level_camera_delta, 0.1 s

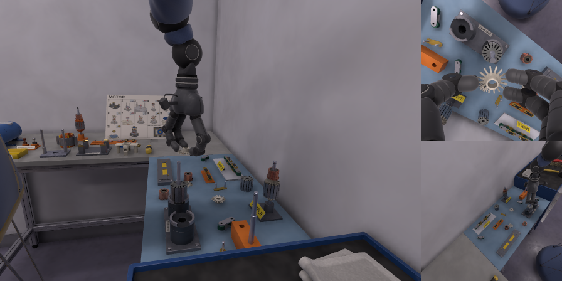R -61 214 615, 0 100 0, -69 0 73, 37, tips 0 -30 159, 15 29 160, -15 29 160. Base. Camera 417, 1 28 96, 100 -4 0

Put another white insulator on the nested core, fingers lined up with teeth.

R498501498500499500485t500507497i500495498m500495498 B500500500
